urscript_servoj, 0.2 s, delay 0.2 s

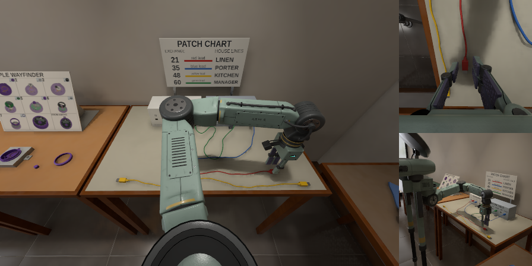R joints -16 97 85 114 -98 -91 -10, 559 -298 50, 0 0 -100, 100 2 0, 30. Torso joints 618. Base. Head 0 45. Camera 238 0 550, 71 0 -70, 0 -100 0
servoj([-0.2760, 1.6935, 1.4909, 1.9921, -1.7140, -1.5924, -0.1701])
rq_move(191)
set_torso([0.618])
set_base([0.000, 0.000, 0.0000])
set_head([0.0013, 0.7792])

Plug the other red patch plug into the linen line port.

servoj([-0.2809, 1.6645, 1.5241, 2.0049, -1.6742, -1.5730, -0.1744])
